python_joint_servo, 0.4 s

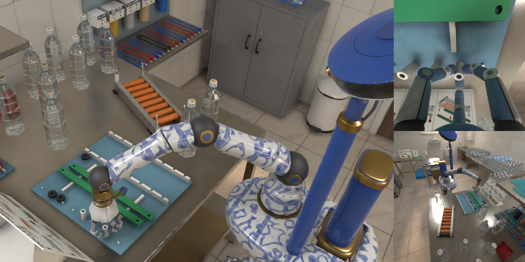R joints -33 59 25 61 -24 64 -90, 484 433 44, 1 0 -100, -85 53 -1, 12, tips 0 -15 145, 12 7 144, -12 7 144. Torso joints 577. Base. Camera -121 987 1200, 37 -66 -66, -83 -55 9
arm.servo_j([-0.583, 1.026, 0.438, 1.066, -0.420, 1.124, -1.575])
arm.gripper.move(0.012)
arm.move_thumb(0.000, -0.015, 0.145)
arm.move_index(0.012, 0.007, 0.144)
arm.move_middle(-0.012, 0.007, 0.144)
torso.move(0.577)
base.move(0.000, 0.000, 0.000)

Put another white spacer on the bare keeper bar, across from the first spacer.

arm.servo_j([-0.579, 0.979, 0.452, 1.050, -0.408, 1.187, -1.592])
arm.gripper.move(0.000)
arm.move_thumb(0.000, 0.000, 0.136)
arm.move_index(-0.008, -0.005, 0.130)
arm.move_middle(0.006, -0.003, 0.132)
